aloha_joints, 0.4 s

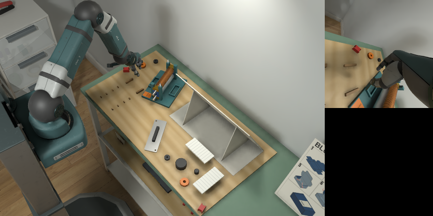R joints -28 55 106 -21 -21, 562 273 112, 17 -16 -97, 71 71 1, 18, tips 15 24 125, 16 70 126, 6 43 74. Torso joints 855. Base. Camera -47 -895 1467, 33 52 -78, 83 -56 -2
[-0.494, 0.966, 1.844, -0.358, -0.369, 0.19, 0.015, 0.024, 0.125, 0.016, 0.070, 0.126, 0.006, 0.043, 0.074, 0.855, 0.000, 0.000, 0.000]

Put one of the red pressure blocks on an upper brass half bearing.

[-0.629, 1.093, 1.658, -0.299, -0.408, 0.19, 0.015, 0.024, 0.125, 0.015, 0.070, 0.125, 0.006, 0.044, 0.074, 0.855, 0.000, 0.000, 0.000]
